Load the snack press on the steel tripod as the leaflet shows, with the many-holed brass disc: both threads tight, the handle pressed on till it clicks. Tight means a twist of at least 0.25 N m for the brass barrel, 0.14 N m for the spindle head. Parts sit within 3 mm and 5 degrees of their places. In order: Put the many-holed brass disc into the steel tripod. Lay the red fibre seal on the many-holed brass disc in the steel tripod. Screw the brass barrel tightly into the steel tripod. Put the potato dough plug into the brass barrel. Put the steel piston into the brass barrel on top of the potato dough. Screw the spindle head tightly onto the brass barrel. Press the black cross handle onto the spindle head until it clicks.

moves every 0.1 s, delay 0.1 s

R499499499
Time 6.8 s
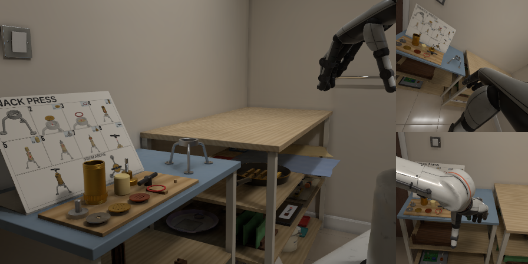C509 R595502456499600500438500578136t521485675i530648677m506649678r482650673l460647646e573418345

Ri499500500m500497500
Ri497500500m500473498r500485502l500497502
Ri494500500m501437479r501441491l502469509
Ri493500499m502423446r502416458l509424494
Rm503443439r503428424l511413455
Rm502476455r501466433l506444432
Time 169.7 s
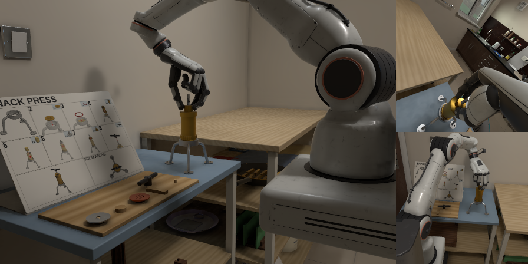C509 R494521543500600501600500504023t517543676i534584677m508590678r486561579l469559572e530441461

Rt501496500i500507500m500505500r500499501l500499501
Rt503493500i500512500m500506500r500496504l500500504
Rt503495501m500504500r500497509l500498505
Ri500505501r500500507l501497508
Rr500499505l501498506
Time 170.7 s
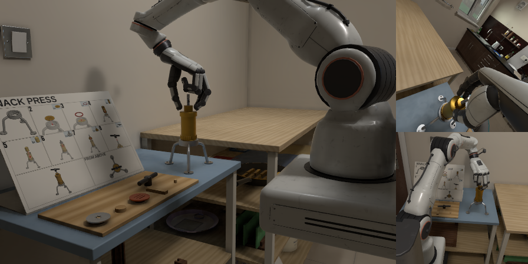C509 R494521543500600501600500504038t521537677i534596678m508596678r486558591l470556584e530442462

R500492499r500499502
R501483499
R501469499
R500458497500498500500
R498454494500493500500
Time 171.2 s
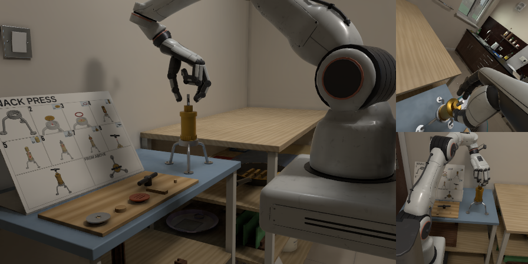C509 R493512543500600501600500504038t521537677i534596678m508596678r486557594l470556584e530440461

R497458490500488499500t500503500i500497500m501497500
R495474487500484499500t501506499i500497499m500497499r500500499
R494492485500482500500t500502500i500498500m500498500r500501500
R494503485500481500500m500499500
R494506485500482500500r500500501
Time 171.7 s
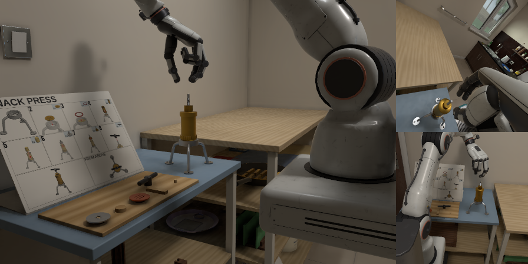C509 R491498537500600501595500531032t522541676i534593678m509594678r486557593l470556584e534431452

R495508485500482500500
R495508484500481500500
R495507485500482501500
R494507485500482501500
R495507485500482500500
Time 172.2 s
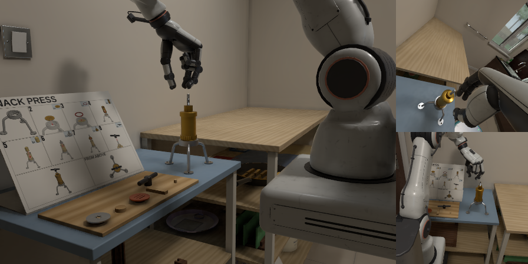C509 R488503530500600500579500562033t521540677i534593678m509593678r486557594l470556584e541422441

R495507485500482500500
R495507485500482501500
R495508485500481501500
R495507486500482501500
R495507486500482501500
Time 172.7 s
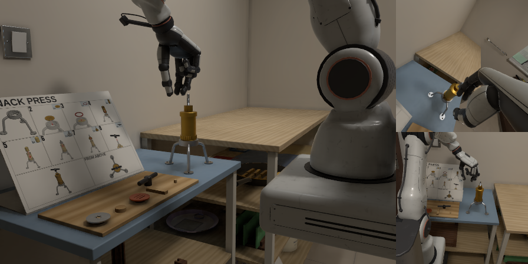C509 R484508522500600500552500585033t521540677i534593678m509593678r486557594l470556584e549416432

R495507485500482501500
R496508485500482501500
R495507486500482501500
R495507486500482500500
R495508485500482500500
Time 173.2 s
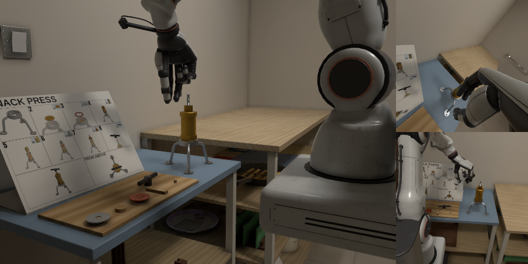C509 R481513514500600500519500598033t521540677i534593678m509593678r486557594l470556584e557413425

R495508485500482501500
R495507486500482501500
R496508486500481501500
R496508486500481501500
R496508486500482501500
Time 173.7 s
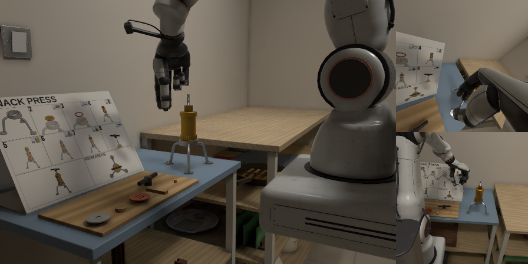C509 R477518506500600500484500599033t521540677i534593678m509593678r486557594l470556584e563411421

R495507486500482501500
R495508487499482500500
R495508487499482501500
R495508487499482501500
R495507487500482501500
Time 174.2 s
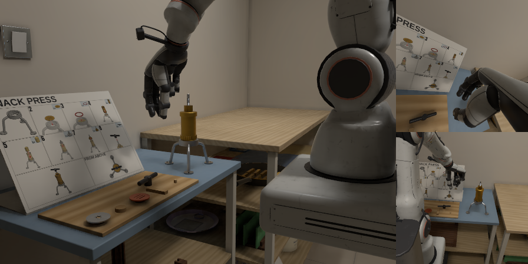C509 R474523499500600500451500587033t521540677i534593678m509593678r486557594l470556584e567410418

R495508487500482500500
R496508487499483500500
R496508487499483501500
R496508488499484501500
R496508489499485500500
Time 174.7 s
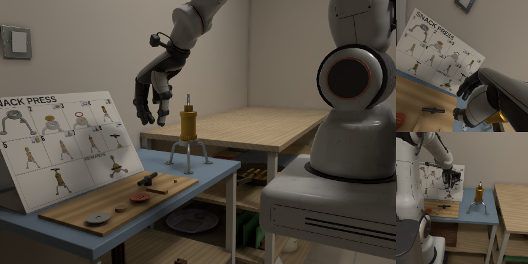C509 R471528491501600501424500566033t521540677i534593678m509593678r486557594l470556584e568410418

R496510489499485500500
R496514489499485501500
R496518489499485501500
R497525491499488501500
R497533493499491500500
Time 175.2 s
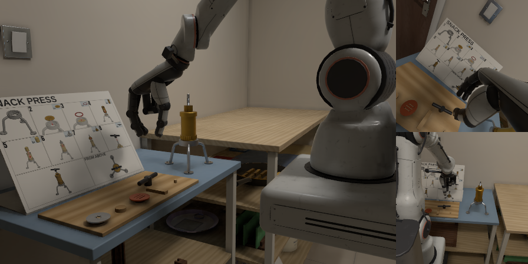C509 R468535485501600501409500542033t521539677i534593678m509593678r486557594l470556584e564411421

R499536495499494500500
R500534498
R501533499
R501527500
R501520500
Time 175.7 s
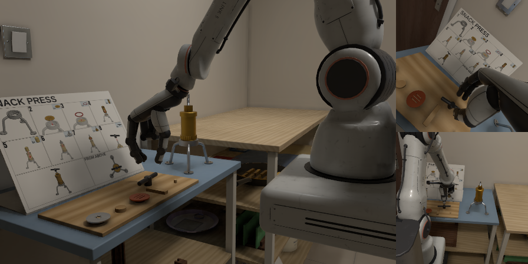C509 R468554484501600500406501535033t521539677i534593678m509593678r486557594l470556584e554414430

R500509500
hold
R500499500
hold
hold
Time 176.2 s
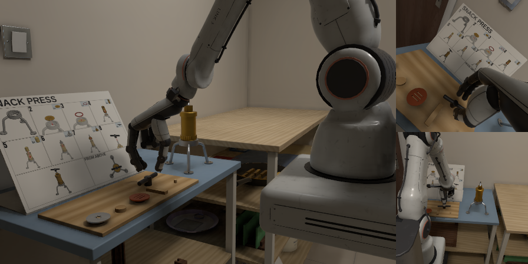C509 R468558484500600500406500535033t521539677i534593678m509593678r486557594l470556584e551416433

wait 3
R500499500
hold
hold
R499504500
R498509499
R498512499
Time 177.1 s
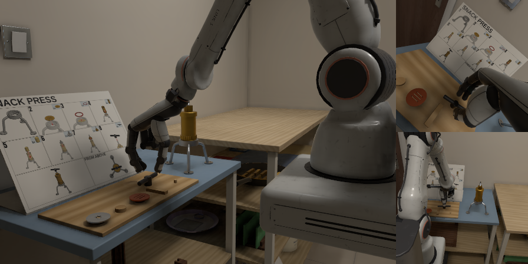C509 R467560484500600500406500535033t521539677i534593678m509593678r486557594l470556584e550416434

R499513499t500504500i500496500m500497500
R500512500t500506500i500494500m500495500
R501510500i500494500m500495500
R501504500t500505500i500494500m500495500
Rt500505500i500494500m500495500
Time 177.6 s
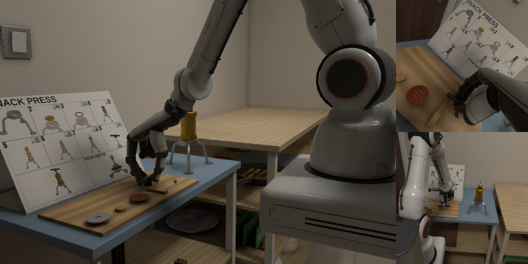C509 R466566484500600500406500535022t521545677i534588678m509588678r486557594l470556584e546419438

R501499500t500505500i500494500m500495500
Rt500505500i500494500m500495500
Rt500504499i499497499m500498499r500500499
Rt501513495i498494497m500495497r500501496l501500498
Rt502522492i498491496m499491495r500500496l501500496
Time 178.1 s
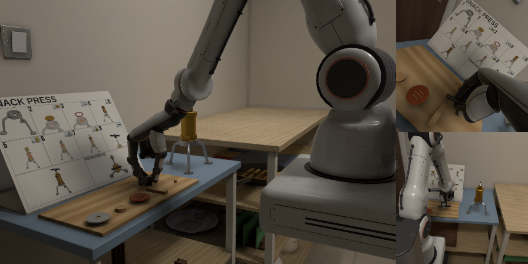C509 R466566484500600500406500535014t521548677i534582679m509584678r486557594l470556584e545419438

Rt503523492i498490496m499490495r500500496
R501498500i498489496m499489495r500500496l501501496
R501492500r500500496l501501496
R500485500r500500496
R500476500r499501496l500501497
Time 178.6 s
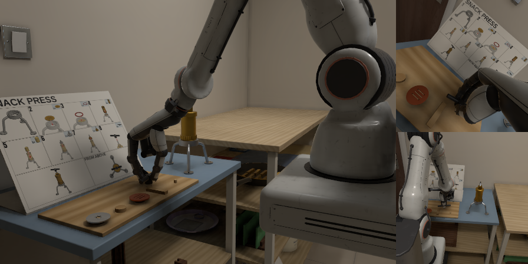C509 R466564484500600500406500535012t521550676i534582678m509584678r486557587l470557578e546419437

R501470501r499501496l500501497
R502468503
R502467505500501500500r500501497l500501497
R503466507
R505465510
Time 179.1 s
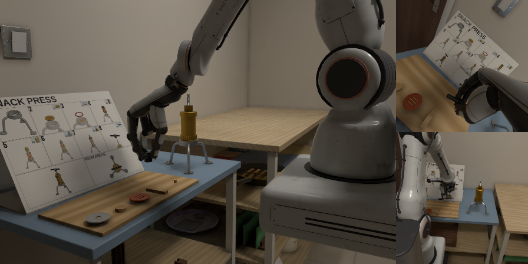C509 R467548485500600500407499536012t521550676i534582678m509584678r486558582l469558574e555414430

R507462514499501500500r499502498l500501499
R509461518499502500500
R511461521
R513462527500502499500
R515463532500503499500
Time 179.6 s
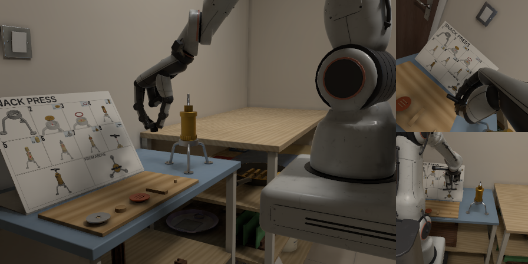C509 R471528495499600500407499538012t521550676i534582678m509584678r485560580l469560572e564411423

R517466536
R518469538500502500500
R519473541500503500500
R519476541500503499500
R520476542500504499500
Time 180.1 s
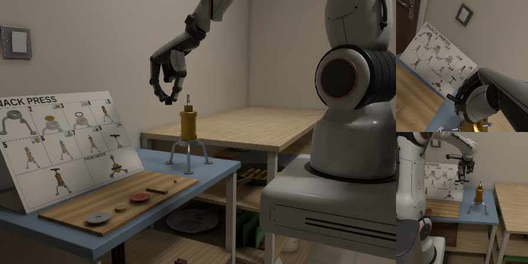C509 R481511515499600500409499542012t521550676i534582678m509584678r485560580l469560572e567411425

R520476542500504499500
R519477540500503500500
R519479539500503500500
R517487534
R513497525501502499500
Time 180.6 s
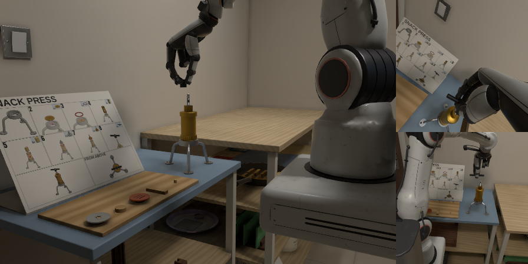C509 R491499537500600499412500548012t521550676i534582678m509584678r485560580l469560572e565413434

R506507513
R501511503
R500509498
hold
R501499499
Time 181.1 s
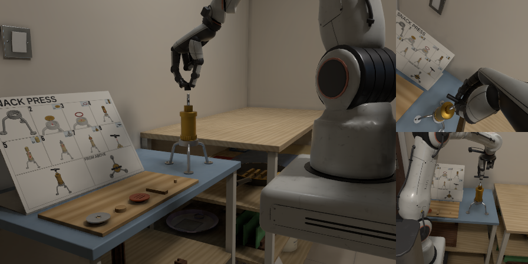C509 R493503542500600499413501549012t521550676i534582678m509584678r485560580l469560572e564415439

hold
hold
R501501499500501501500
R501502499500503501500
R501503498500504500500
R501503498501503500500
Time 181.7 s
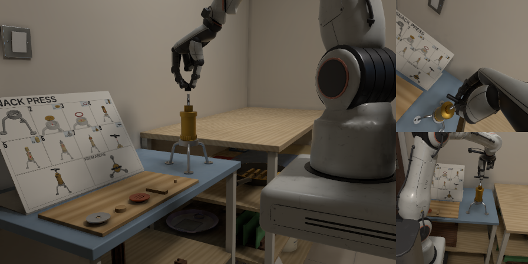C509 R494503542500600499414500551012t521550676i534582678m509584678r485560580l469560572e564415438

R501503499
R501503499
R501503499
R501503499
R500503499
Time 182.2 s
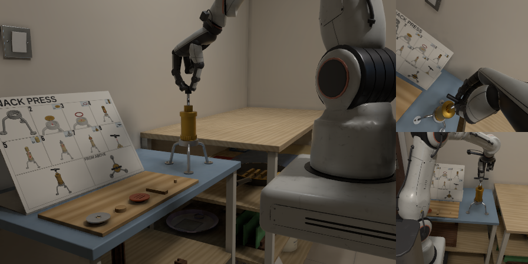C509 R494506542500600500415500553012t521550676i534582678m509584678r485560580l469560572e565414438

R500503499
R501503499
R501503499
R501504499
R500504499
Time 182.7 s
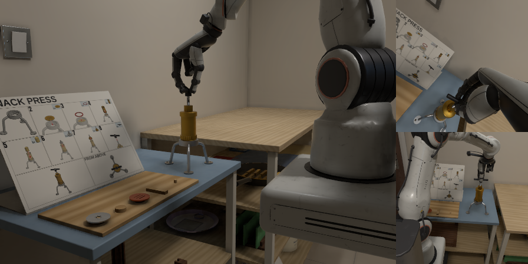C509 R494508542500600500415500553012t521550676i534582678m509584678r485560580l469560572e564415438

R500503500t504521493r500502499
R500504500
R500499500
hold
hold
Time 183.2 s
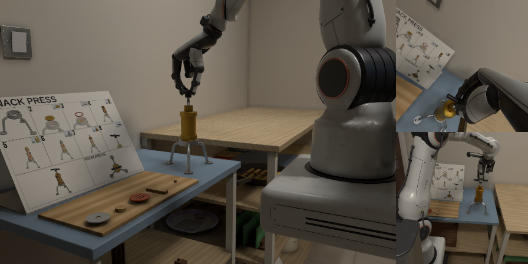C509 R494508542500600500415500553012t521550676i534581678m509584677r486561579l469560572e564415439

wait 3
Rt504521493i498491497
R501499500t502510497i499495498m500495498
Rt500499500i500501500m500501500
hold
Rt500499500i500502500m500502500
Rt500498500i500502500m500502500
Rt500497500i500503500m500503500
Rt500493500i500508500m500506500r500499502l500500503
Rt500495500r500497509l501497507
Rr500498506l502495507
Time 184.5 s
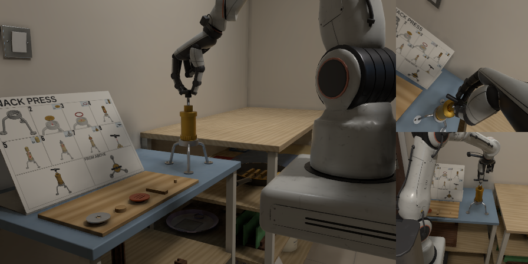C509 R494508542500600500415500553022t521544677i534587678m509589677r486561580l469560573e564415439

Ri500501500r500498509l501497507
R500496499t500495500i500505500m500505500r500499507l500500504
R500491499t500493500i500507500m500507500r500499506l500501504
R500483499
R501475499r500500501
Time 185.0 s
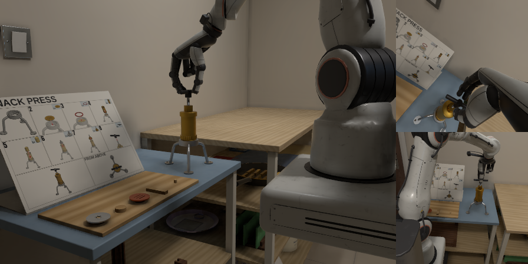C509 R494507542500600500415500553037t521537677i534596678m509596677r486558592l469556582e564414438

R503471496l501499501
R506472492
R510477486
R515483479r500500501
R515490478
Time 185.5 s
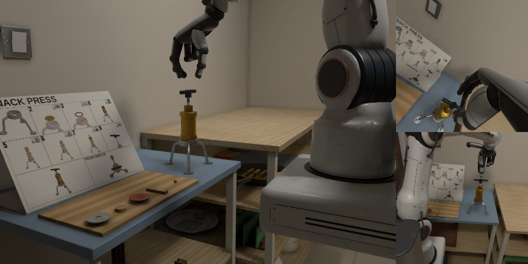C509 R496494539500600501415499553043t521534676i534599678m509599678r486558593l470555584e567412432

R512495483
R507498491
hold
hold
hold
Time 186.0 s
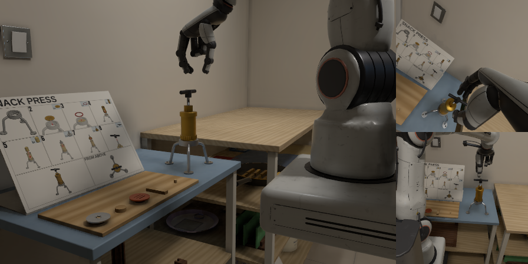C509 R501491532499600501415499553043t521534676i534599678m509599678r486557594l470555584e571411424

hold
hold
hold
hold
hold
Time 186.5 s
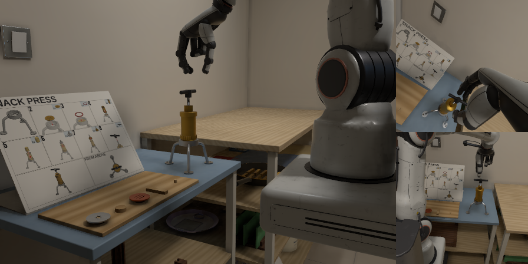C509 R501491532500600500415500553043t521534676i534599678m509599678r486557594l470555584e571411425

hold
hold
hold
hold
hold
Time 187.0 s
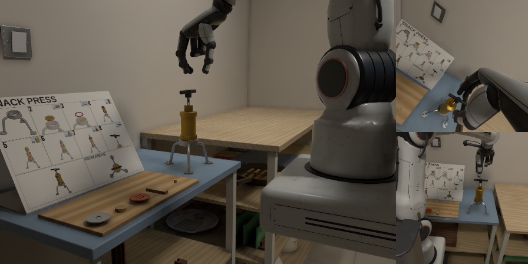C509 R501491532500600500415500553043t521534676i534599678m509599678r486557594l470555584e571411425

done
